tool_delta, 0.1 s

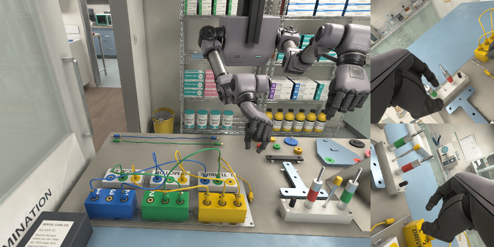R 213 379 541, -27 84 -46, 53 -27 -81, 10, tips 15 29 124, 22 65 126, 5 43 75, -11 40 66, -27 38 59. L 418 267 549, -11 99 -2, 28 5 96, 11, tips 15 -28 124, 22 -65 126, 5 -44 74, -11 -40 66, -27 -37 59. Base. Camera 537, 0 48 88, 100 -1 0

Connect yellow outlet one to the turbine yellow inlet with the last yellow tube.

R506508516491492474499t500500500i500500500m500500499r500500500l500500500 L500500500500500500501t500500500i500499500m500500500r500500500l500500500 B500500500
